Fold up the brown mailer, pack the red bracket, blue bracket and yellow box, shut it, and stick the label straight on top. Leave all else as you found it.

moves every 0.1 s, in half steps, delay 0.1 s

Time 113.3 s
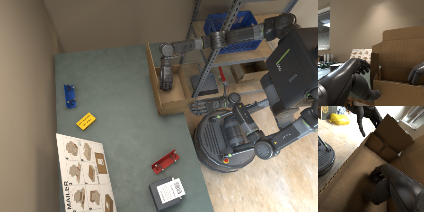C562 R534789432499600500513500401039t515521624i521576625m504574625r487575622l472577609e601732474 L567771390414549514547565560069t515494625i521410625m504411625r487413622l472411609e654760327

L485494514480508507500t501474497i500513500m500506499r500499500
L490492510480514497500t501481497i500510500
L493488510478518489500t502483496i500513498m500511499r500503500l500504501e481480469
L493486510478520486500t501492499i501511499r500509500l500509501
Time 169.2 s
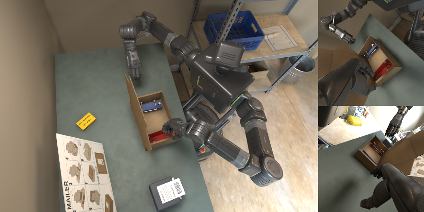C562 R483758432488599503541507409082t515498624i521595625m504595625r488595622l472595607e501745513 L534751338472593477535488407019t515470624i521437625m504437626r488436622l473434609e620717290

R394500472485482517500
R402502451485482517500e478398472
R411504435488484516500l499503499e471388452
R419504421488484513500e464400434
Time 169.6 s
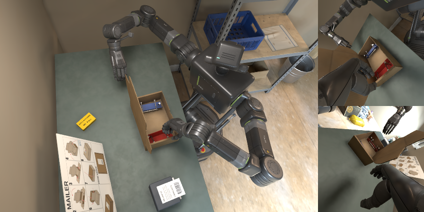C562 R462758428480598492551503414082t515498624i521595625m504595625r488595622l473594608e498730511 L534751338472593477535488407019t515470624i521437625m504437626r488436622l473434609e620717290

R424504417488486513500
R428504412488486513500
R432506410488486513500
R438508405487486511500
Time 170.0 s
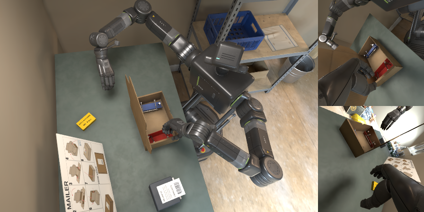C562 R446760412473595482559502420082t515498624i521595625m504595625r488595622l472596606e491714497 L534751338472593477535488407019t515470624i521437625m504437626r488436622l473434609e620717290

R441512402487488511500e452502403
R447516399490490510500e455512400
R453518399491490508500
R458520398491490508500
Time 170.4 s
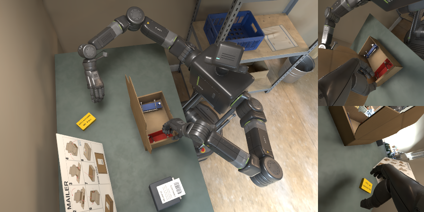C562 R434762393469591473566500425082t515498624i521595625m504595625r488595622l472597606e482712478 L534751338472593477535488407019t515470624i521437625m504437626r488436622l473434609e620717290

R460526399491492508500
R467546414492494507500e476548408
R476560435496496505500e482558430
R488548466498498503500e490540460
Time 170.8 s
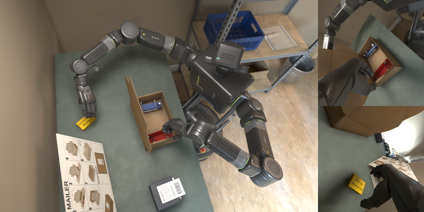C562 R426766376467589468570500428082t515498624i521595625m504595625r488595622l472597606e477717458 L534751338472593477535488407019t515470624i521437625m504437626r488436622l473434609e620717290

hold
hold
hold
hold
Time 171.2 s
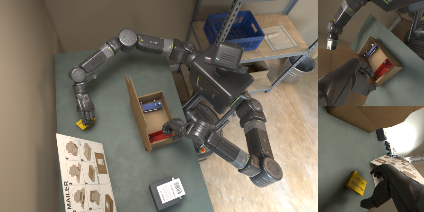C562 R424774369466588466571500429082t515498624i521595625m504595625r488595622l472597606e476722453 L534751338472593477535488407019t515470624i521437625m504437626r488436622l473434609e620717290

hold
R503516500t500504500i500496500m500497500r500498500l500498501
R504532498500498500500i500497500m500499500r500496500l500496502
R505544496t500512501i500494501m500496500
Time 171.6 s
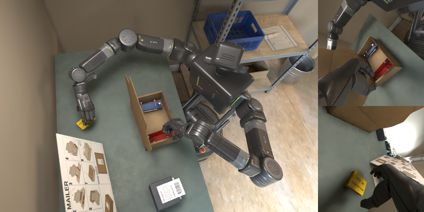C562 R424774369466587466571500429082t515498624i521595625m504595625r488595622l472596606e476722453 L534751338472593477535488407019t515470624i521437625m504437626r488436622l473434609e620717290

R505542496t500503500i500498500m500499500
R505538496t500499500m500498500
R503532500
R503530500i500501500
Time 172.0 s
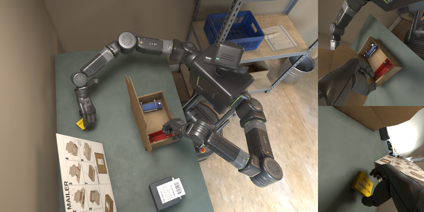C562 R424784368466588466571500430071t515505625i521590625m504592625r488591622l472593608e475727452 L534751338472593477535488407019t515470624i521437625m504437626r488436622l473434609e620717290

R503526500e500508490
R503516500e502502491
Re502498494
hold
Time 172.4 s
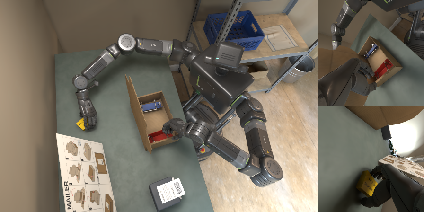C562 R424789368466587465571500430073t515503625i521591625m504591625r488591622l472593608e475728452 L534751338472593477535488407019t515470624i521437625m504437626r488436622l473434609e620717290

R502502501
hold
Rt500504500i500495500m500495500r499496500l500493501
hold
Rt500504500i501494500m500495500r500496500l500494500
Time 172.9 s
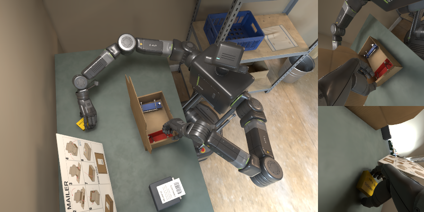C562 R424789368466587465571499430072t515504625i520591625m504590625r488590622l472590609e475728451 L534751338472593477535488407019t515470624i521437625m504437626r488436622l473434609e620717290

Rt500504500i501494500m500495500r500495500l500495500
Rt500504500i501494501m500495501l500494500
Rt500504500i501493501m500495501r500495500l500494500
Rt500504500m500495500r500495500l500494500
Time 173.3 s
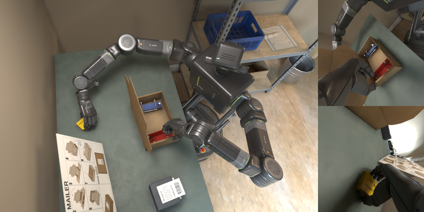C562 R424789368466587465571499430061t515509625i520588625m504583625r487584622l472581609e475728451 L534751338472593477535488407019t515470624i521437625m504437626r488436622l473434609e620717290

Rt500504500i501496500m500494500r500495500l500494500
Rt500499500i501496500m500499500r500495500l500494500
Rr500495500l500494500
Rm500500499r500494500l500495500
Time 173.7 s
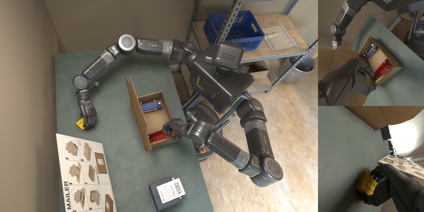C562 R424789368466587465571499430057t515511625i521586625m504579626r487578622l472573609e475728451 L534751338472593477535488407019t515470624i521437625m504437626r488436622l473434609e620717290

Rr500494500l501495500
Rr500494500l501495500
Rr500500499l500495500
Rl500495500
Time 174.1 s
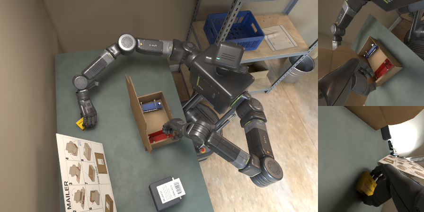C562 R424789368466587465571499430059t515509625i521586625m504579625r487572622l473567609e475728451 L534751338472593477535488407019t515470624i521437625m504437626r488436622l473434609e620717290

Ri501500500l500495500
Rt500506500i500498500m500499500r500505500l500516500
Rt500510499i500495500m500498500
Rt500513499i500493500m500496500r500503500
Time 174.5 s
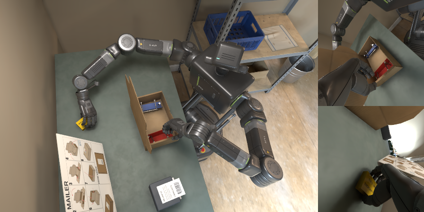C562 R424789368466587465571499430058t515510625i520587625m504579625r487574621l472565610e475728451 L534751338472593477535488407019t515470624i521437625m504437626r488436622l473434609e620717290

Rt500510499m500495499r500499500
Rt500510499i501492500m500491499l500498500
R500498503t499510499m501490498
R500494503r500499500
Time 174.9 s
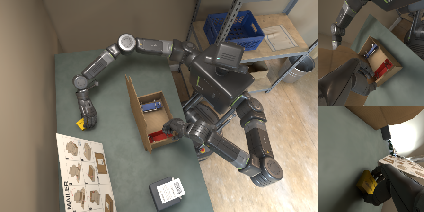C562 R424789368466587465571499430052t516515624i520583625m503580626r487576621l472579609e475728451 L534751338472593477535488407019t515470624i521437625m504437626r488436622l473434609e620717290

R500492503t499511499m501490498l500499500
R503474502
R504444501e502484504
R506416509
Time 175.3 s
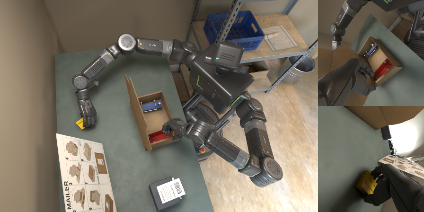C562 R424788368466588465571500430050t516514624i521580626m504579626r487575621l472576609e475727452 L534751338472593477535488407019t515470624i521437625m504437626r488436622l473434609e620717290

R507410525
R511412545
R517420562
R516438556
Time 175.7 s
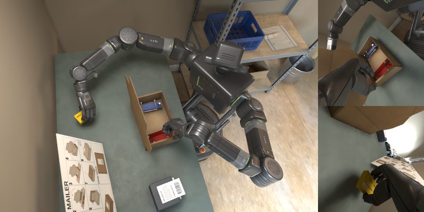C562 R425772372466587465571500430050t516514624i521580626m504579626r487575621l472576609e476721457 L534751338472593477535488407019t515470624i521437625m504437626r488436622l473434609e620717290

R511466533
R506490509
hold
hold
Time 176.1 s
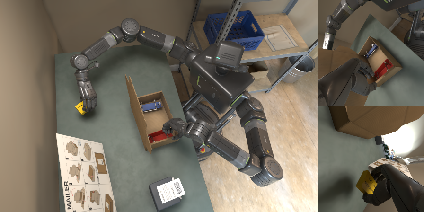C562 R427764380466587465571500430050t516514624i521580626m504579626r487575621l472576609e478717465 L534751338472593477535488407019t515470624i521437625m504437626r488436622l473434609e620717290

hold
hold
R503494502
hold
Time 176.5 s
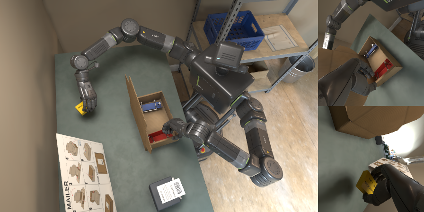C562 R427764380466588465571500430050t516514624i521580626m504579626r487575621l472576609e478717465 L534751338472593477535488407019t515470624i521437625m504437626r488436622l473434609e620717290

R504494501
hold
R503496500
hold
R505496506
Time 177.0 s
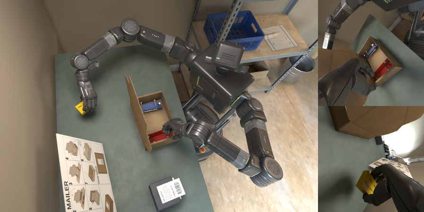C562 R427764380466588465571500430050t516514624i521580626m504579626r487575621l472576609e478717465 L534751338472593477535488407019t515470624i521437625m504437626r488436622l473434609e620717290

R522492534500504500500
R540486567500510500500
R552480588500512500500
R556482593500512500500
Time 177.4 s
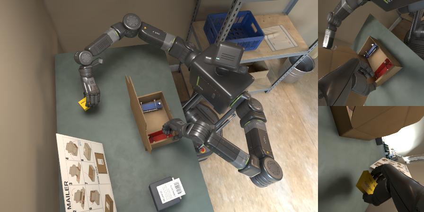C562 R431763388465588467568500427050t516514624i521580626m504579626r487575621l472576609e480717474 L534751338472593477535488407019t515470624i521437625m504437626r488436622l473434609e620717290

R554484592500512500500
R554484589500512500500
R556484586500512500500
R563484583501512498500
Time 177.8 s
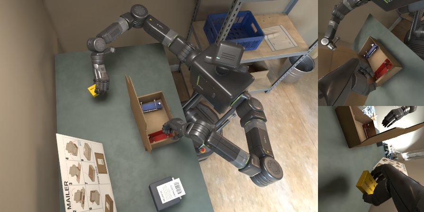C562 R441760406462587469562500422050t516514624i521580626m504579626r487575621l472576609e488720495 L534751338472593477535488407019t515470624i521437625m504437626r488436622l473434609e620717290

R568486580501510498500
R574486574501510498500
R578488570500510500500
R582486565500512500500
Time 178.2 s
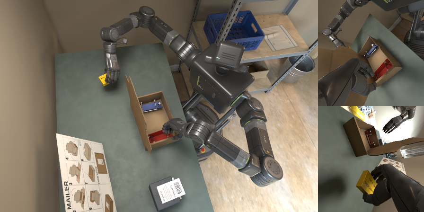C562 R454758421460587472556500417050t516514624i521580626m504579626r487575621l472576609e498734511 L534751338472593477535488407019t515470624i521437625m504437626r488436622l473434609e620717290

R584488564501512498500
R579488561501510498500
R554492542503506500500
R524494518
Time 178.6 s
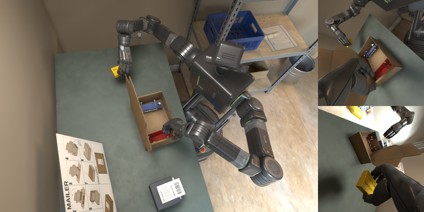C562 R469756434458587475550499414050t516514624i521580626m504579626r487575621l472576609e508754518 L534751338472593477535488407019t515470624i521437625m504437626r488436622l473434609e620717290

hold
R501498498501500498500
hold
L503500500
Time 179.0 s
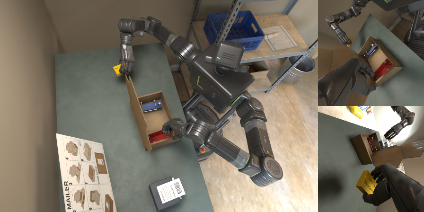C562 R470756435458587476550500413050t516514624i521580626m504579626r487575621l472576609e509756518 L534751338472593477535488407019t515470624i521437625m504437626r488436622l473434609e620717290

Re504494505
Re506490505 Le502492501
R503498500e510486507 Le505486504
Re512484507 L503498500500500500500e506482505
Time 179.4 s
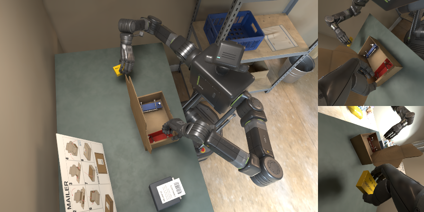C562 R470756435458588476550500413050t516514624i521580626m504579626r487575621l472576609e510755519 L534751338472593477535488407019t515470624i521437625m504437626r488436622l473434609e620717290

Re514480508 Le505484504
Re516474509 Le505478506
R503500500e517472510 L503502500e508478506
Re517468510 Le508474506
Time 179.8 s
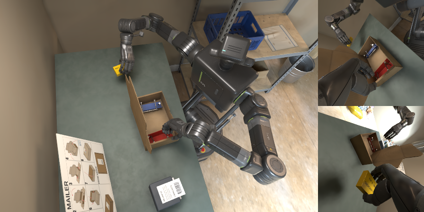C562 R470756435458588476550500413050t516514624i521580626m504579626r487575621l472576609e512751520 L534751338472593477535488407019t515470624i521437625m504437626r488436622l473434609e621713291

Re519466511 Le507472508
Re519462511 Le507470508
Re519458511 Le507470508
Re518456513 Le507470508
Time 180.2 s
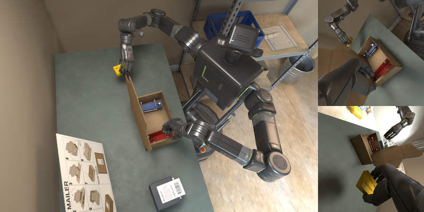C562 R470756435458588476550500413050t516514624i521580626m504579626r487575621l472576609e515745522 L534751338472593477535488407019t515470624i521437625m504437626r488436622l473434609e623708293

Re516458512 Le506470509
Re514460508 L503500500e504470508
Re514456508 Le504468508
Re513452509 Le504468508
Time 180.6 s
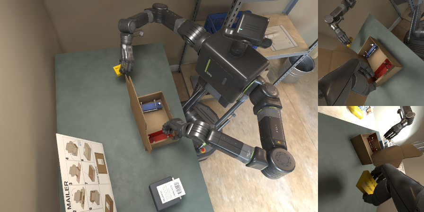C562 R470756435458588476550500413050t516514624i521580626m504579626r487575621l472576609e518736524 L534752338472593477535488407019t515470624i521437625m504437626r488436622l473434609e624702294

Re511456508 Le502470507
R503496500e510460507 L503498500e502474507
Re509462504 Le501474506
Re509458504 Le501472506
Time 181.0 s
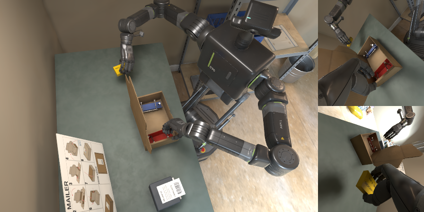C562 R470756435458588476550500413050t516514624i521580626m504579626r487575621l472576609e520728526 L534752339472593477535488407019t515470624i521437625m504437626r488436622l473434609e624696296

Ri500498500m500490498r500499500e506456505 Le500472507
Re505462504 Le499476504
Re503470502 Le499482504
Re504478501 L501496498e500484503
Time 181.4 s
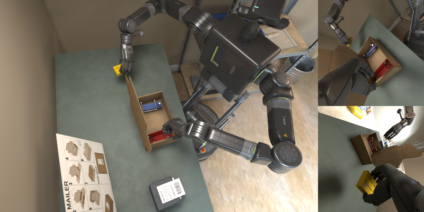C562 R470756435458588476550500413050t516514624i521580626m504579626r487575621l472576609e522720526 L534752338472593477535488407019t515470624i521437625m504437626r488436622l473434609e624691297

R501494498 Le498486503
hold
Re500492500
hold
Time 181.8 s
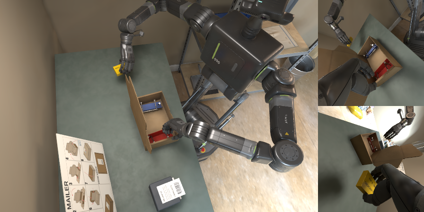C562 R470756435458588476550500413050t516514624i521580626m504579626r487575621l472576609e522716526 L534752338472593477535488407019t515470624i521437625m504437626r488436622l473434609e624688298

hold
hold
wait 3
R500496497 B499501499
R496496495500498500500 L501498498 B499502497
